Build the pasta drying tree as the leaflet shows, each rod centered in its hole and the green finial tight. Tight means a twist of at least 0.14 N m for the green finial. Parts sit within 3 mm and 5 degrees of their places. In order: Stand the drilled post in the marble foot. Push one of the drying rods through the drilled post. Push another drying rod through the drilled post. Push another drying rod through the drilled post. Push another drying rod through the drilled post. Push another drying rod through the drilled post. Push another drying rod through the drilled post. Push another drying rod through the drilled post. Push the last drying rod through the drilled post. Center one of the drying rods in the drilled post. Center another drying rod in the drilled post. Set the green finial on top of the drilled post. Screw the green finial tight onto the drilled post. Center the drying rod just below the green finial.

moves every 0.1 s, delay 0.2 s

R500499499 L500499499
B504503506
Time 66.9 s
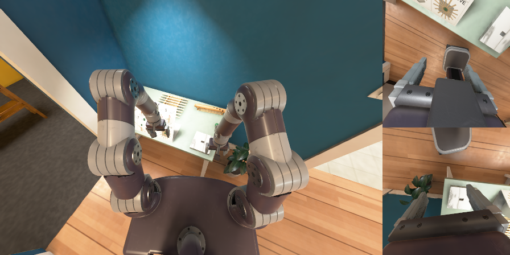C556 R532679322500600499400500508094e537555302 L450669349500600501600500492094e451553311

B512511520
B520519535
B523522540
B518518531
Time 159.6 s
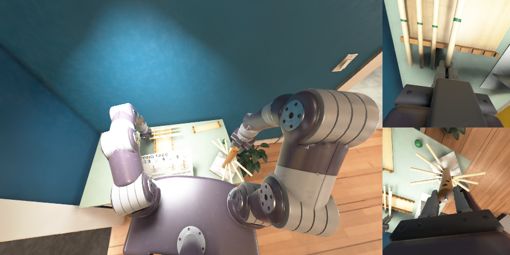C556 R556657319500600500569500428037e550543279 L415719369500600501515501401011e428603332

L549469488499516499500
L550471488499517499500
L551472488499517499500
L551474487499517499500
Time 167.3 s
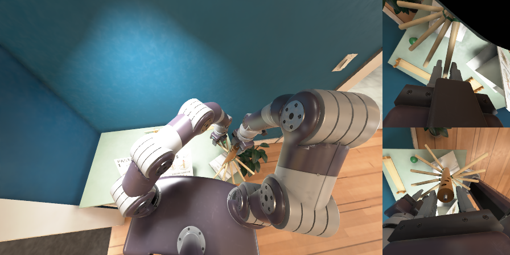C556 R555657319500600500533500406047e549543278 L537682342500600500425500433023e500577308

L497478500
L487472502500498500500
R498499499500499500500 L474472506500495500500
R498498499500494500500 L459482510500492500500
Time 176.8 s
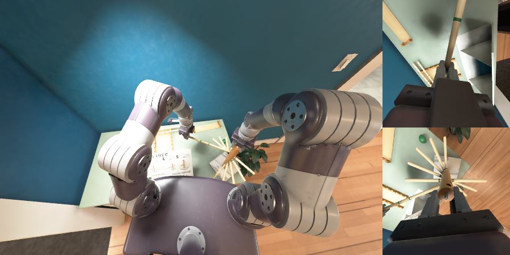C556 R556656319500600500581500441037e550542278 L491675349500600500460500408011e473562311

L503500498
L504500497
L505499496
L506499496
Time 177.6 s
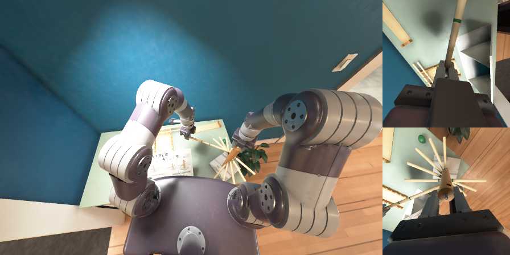C556 R557656319500600500581500441037e550542278 L492675348500600500460500408011e475562310

L503499498
L497499501
L490499504
L484499505
L485499505
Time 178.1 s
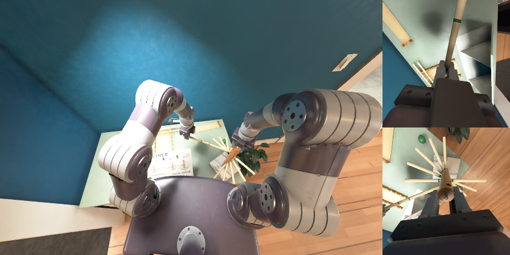C556 R556656319501600499581499441037e550542278 L491675349500600500460500408011e474562311

L492499502
L499499499
L503499498
L503499498
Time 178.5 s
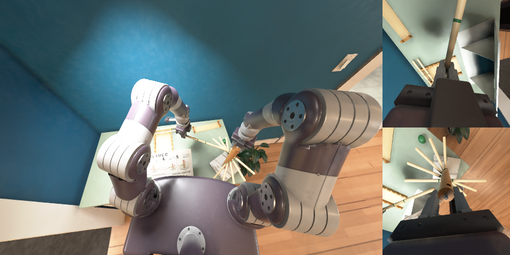C556 R556656319501600499581499441037e550542278 L486675351501600500460500408011e471562312

L502499498
hold
hold
L505502497
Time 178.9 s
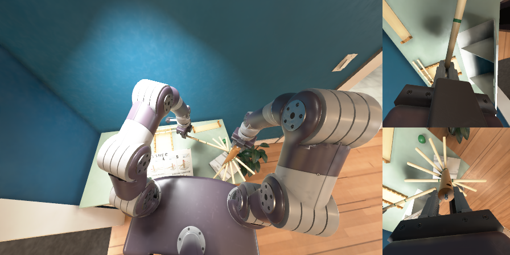C556 R556656319501600499581499441037e550542278 L487675350500600500460500408011e471562312

L510504495
L509502495
L506499497
L503499498
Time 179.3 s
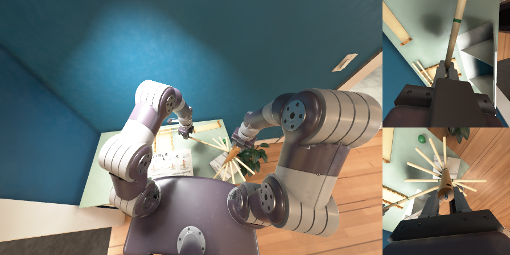C556 R556656319501600499581499441037e550542278 L490676349500600500460500408011e473563312

L502499498
hold
L501499499
L501499498
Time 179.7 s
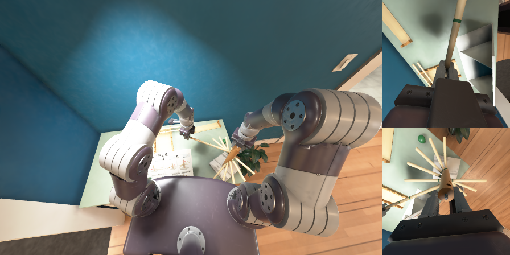C556 R556656319501600499581499441037e550542278 L492676348500600500460500408011e474563311

L502499498
L503499498
L504499497
L503500497
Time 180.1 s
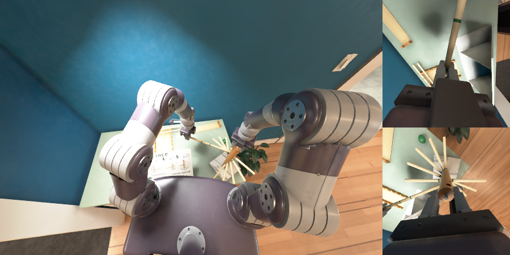C556 R556656319501600499581499441037e550542278 L493676348500600500460500408011e475563311

L502500498
hold
hold
hold
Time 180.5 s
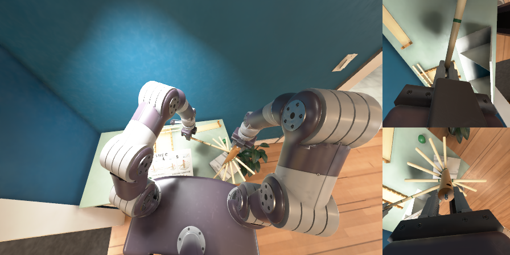C556 R556656319501600499581499441037e550542278 L494676348500600500460500408011e475563311

L508497495501500501500
L518495491501500502500
L527496487
L533498484
L538499483
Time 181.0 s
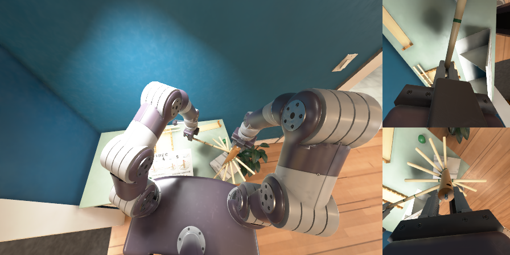C556 R556656319501600499581499441037e550542278 L497676346499600501460500408011e478562309

L539500483
L540500482
L539500482
L534500484
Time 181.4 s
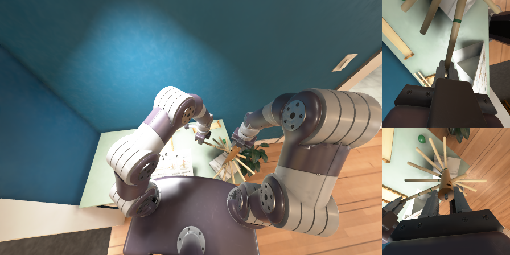C556 R556656319500600499581499441037e550542278 L514675339498600501460500408011e487564305

L525499488
R499500499501503500500 L514499496500503500500
R499500499501505500500 L505500502500505500500
R499500499500507500500 L502500506500507499500
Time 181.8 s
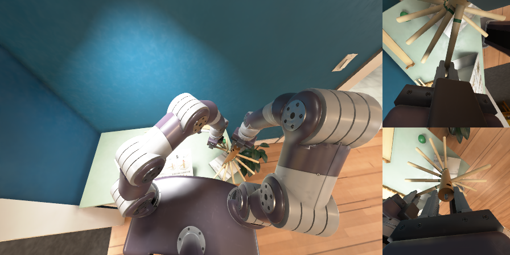C556 R556656319500600499581500441037e549542278 L529675332498600501460500408011e495566301

R499500499500509500500 L503499507500508499500
R499499499500511500500 L504499509500510500500
R499499498500512500500 L506499511501513500500
R499499498500513501500 L508499512501515500500
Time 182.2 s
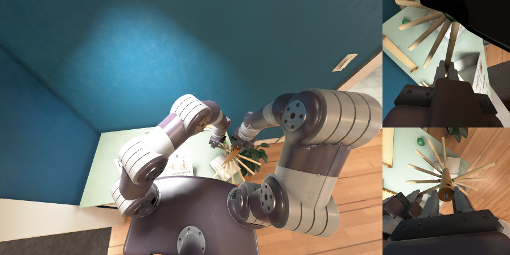C556 R556656319500600500575500434037e550542278 L532676334499600500453499412011e496568302

R499499497499515501500 L510499512501517500500
R498500497499515501500 L511499512501517500500
R498500497500514501500 L510499511501516499500
R497500498500510501500 L508499509501513499500
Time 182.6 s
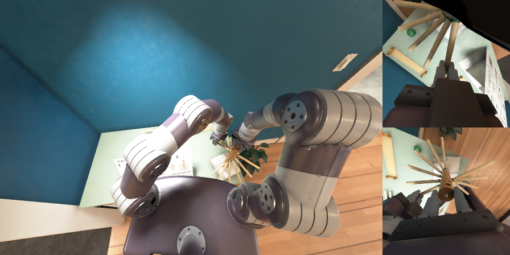C556 R556656319500600500562500421037e549542278 L534675338498600500438499421011e498571304

R497499498500505501500 L504499505501508500500
R497499498500500501500 L500499501501503500500
R498499497500496500500 L497498498501499500500
R498499497500495500500 L497498498501499500500
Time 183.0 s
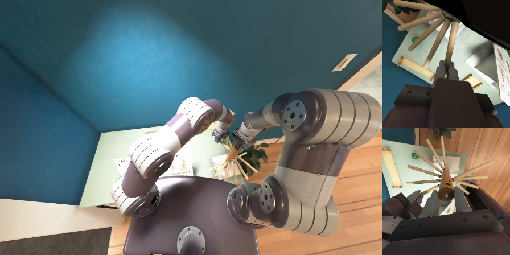C556 R556656320500600500545500411037e549542278 L538676342499600500425499434011e500574306

hold
hold
hold
L499499500501501500512
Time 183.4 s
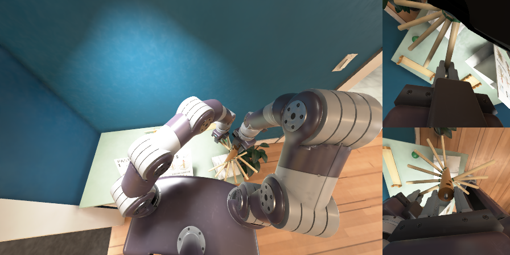C556 R556656319500600500547500412037e549542278 L538675342499600501426499433011e499573306

hold
hold
hold
L499494499
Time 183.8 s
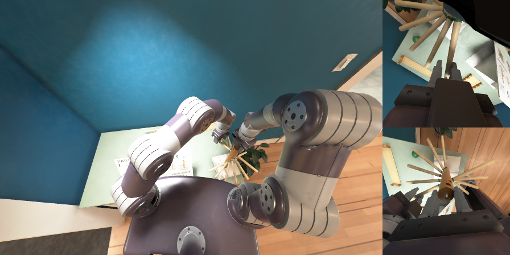C556 R556656319500600500549500413037e549542278 L538675342499600501425500433023e499573306

L499484499
L494476500
L484473503500499500500
R499500500 L471477507500496500500
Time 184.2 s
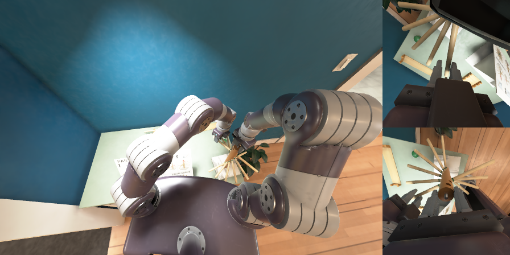C556 R556656319500600500549500413037e549542278 L538671342499600502425500434023e499571305

R500500501 L456487512500493500500
R501501501 L448499515500490500500
L445510515501488500500
L445516514502487501500
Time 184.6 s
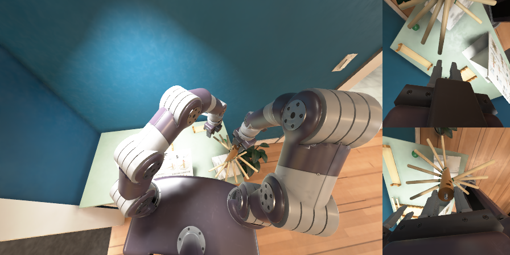C556 R556656320500600500549500413037e550542279 L526663346499600502429501430023e490563305

L447519513503487501500
L446521513503486501500
L446520514503484501500
L447520514504484501500
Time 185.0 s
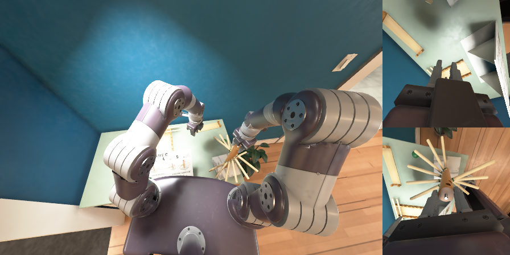C556 R557656320500600500549500413037e550542279 L500671354499600504446503416023e479562309

L447520513504484501500
L447520514504484501500
L446520515504485500500
L447520515505486499500
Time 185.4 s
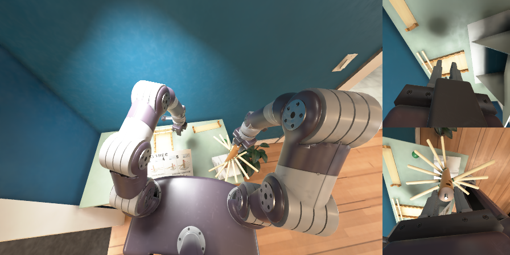C556 R557656320500600500549500413037e550542279 L477680360497600508468507406023e469565316

L448521515505486499500
L448521516504486499500
L448521516504488499500
L448522516504489499500
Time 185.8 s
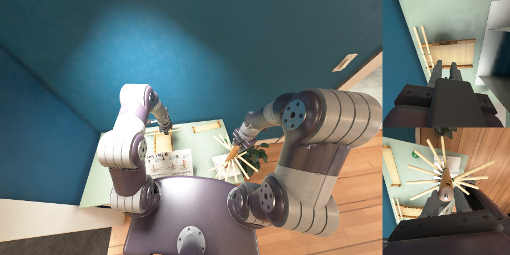C556 R557656320500600500549500413037e550542278 L454689368497599513489513401023e455572322

L449523515504489499500
L449524516504490499500
L449525516504491499500
L453528515504493500500
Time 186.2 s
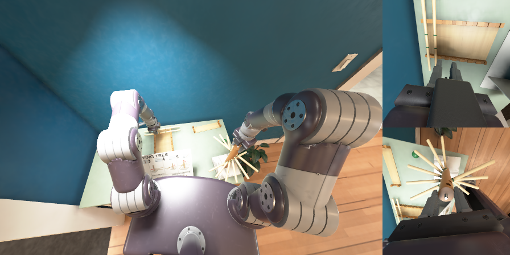C556 R557656320500600500549500413037e550542278 L431699375497598518506518402023e441582328

L456532515503495500500
L467532512502496501500
L483528509502498501500
L494519505
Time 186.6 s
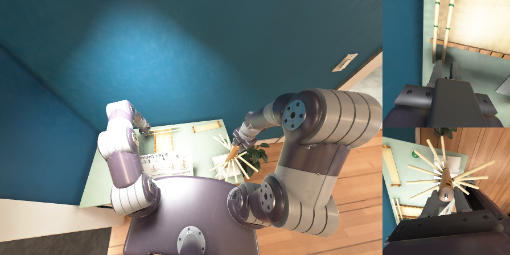C556 R557656320500600500549500413037e550542278 L411712382497598521516521404023e428598331

L499509502
L500503500
hold
hold
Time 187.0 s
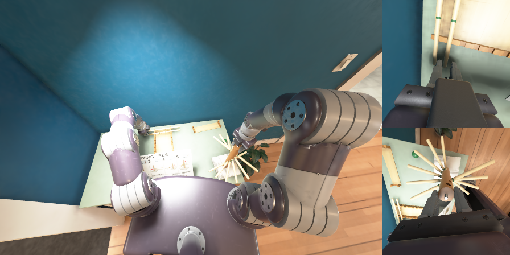C556 R557656320500600500549500413037e550542278 L408720385496597522516522404023e425608332

hold
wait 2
L502499500
hold
hold
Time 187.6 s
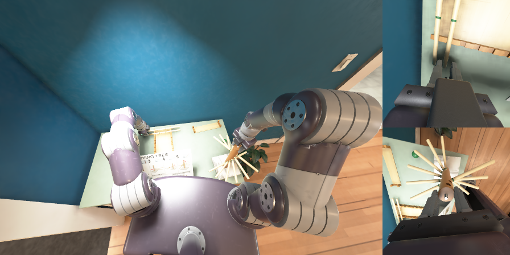C556 R557656320500600500549500413037e550542278 L408720385496597522516523404023e425609332

hold
L500510502
L500522505500499500500
L500525505
L499522504
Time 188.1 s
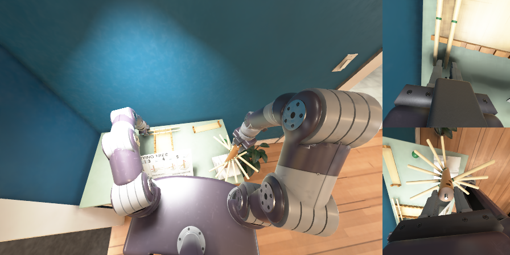C556 R557656320500600500549500413037e550542278 L409722386496597522516522404023e425611333

L499513502
L500504500
hold
L501499500
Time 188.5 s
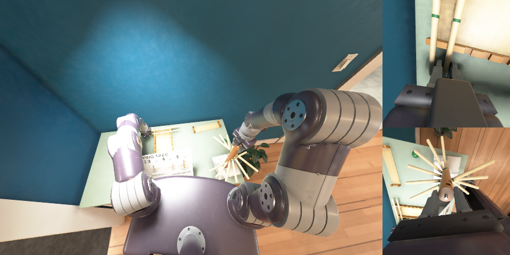C556 R557656319500600500549500413037e551542278 L408732387496598522517522404023e426622333

hold
hold
L500499499500500500477
hold
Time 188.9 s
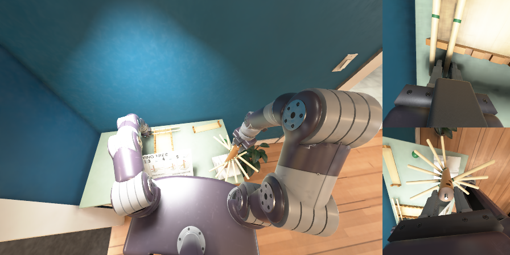C556 R557656320500600500549500413037e550542278 L408732388496597522517522404023e426622333

hold
hold
L501497499
L501488499
L502477499
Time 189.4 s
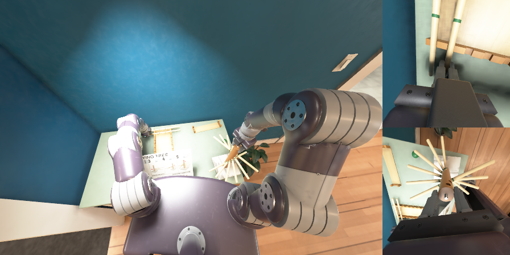C556 R557656320500600500549500413037e550542278 L408732388496597522517522404011e426622333

L509468496500502501500
L519461492499504501500
L530458487498506501500
L538459483497509501500
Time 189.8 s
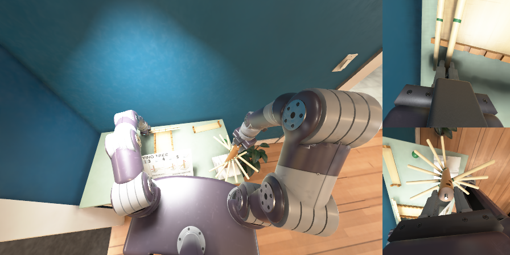C556 R557656320501600500549500413037e551542278 L410723387495597523516523404011e427612333

L542461479495511501500
L543464477494512501500
L544466476494513501500
L545467474493514501500
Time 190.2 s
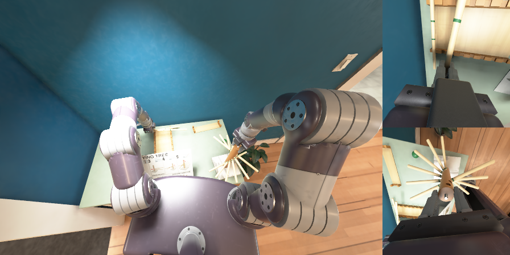C556 R557656320500600500549500413037e550542278 L422707382496598521505521402011e436591331

L546468474493514500500
L546469475493513500500
L546469476493512500500
L547469477493511499500
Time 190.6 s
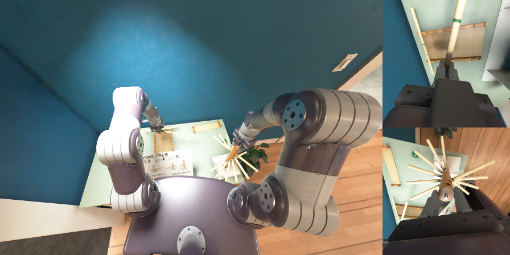C556 R557656320500600500549500413037e550542278 L444691370497599512483512402011e448575325

L549470477494510498500
L549472478495508498500
L549475479496505498500
L548479480497503498500
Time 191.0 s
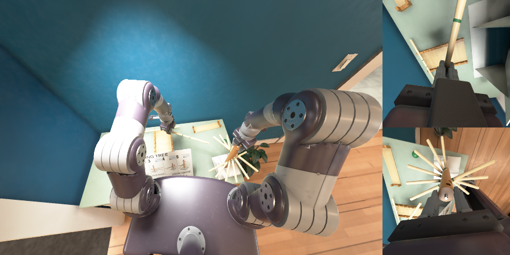C556 R557656320500600500549500413037e550542279 L462679361498600505468504405011e460564317

L539486484
L528494488
L516498493
L507499496
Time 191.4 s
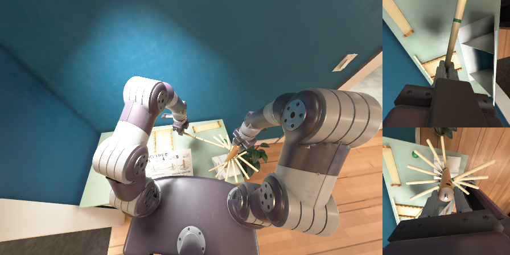C556 R557656320500600500549500413037e550542279 L484669352499600501462501408011e469558309

L503500498
hold
L501499499
hold
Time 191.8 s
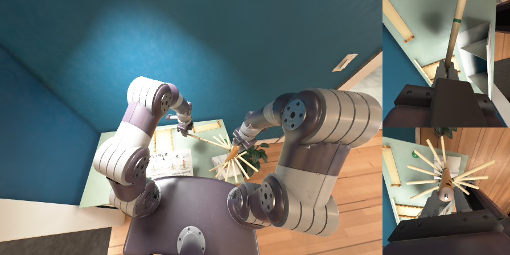C556 R557656320500600500549500413037e550542279 L489669350500600500462500408011e471558308

hold
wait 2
L499499499
L498500499
hold
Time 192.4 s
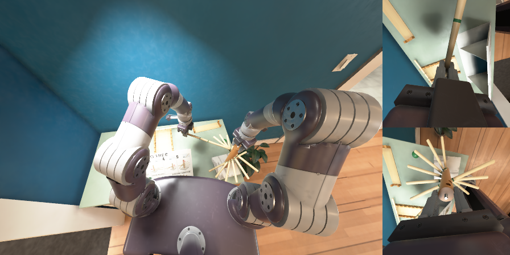C556 R557656320500600500549500413037e550542279 L489669350500600500462500408011e471558308

hold
hold
L503498497
L505497496
L506498497
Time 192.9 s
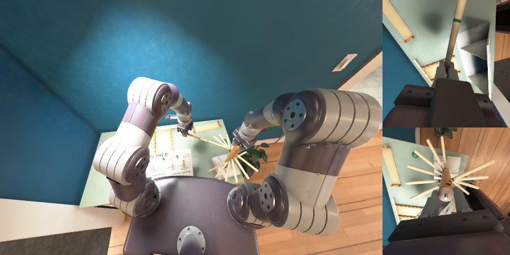C556 R557656320500600500549500413037e550542279 L489669350500600500462500408011e471558308

L505499497
L503499498
L502499498
L502500498
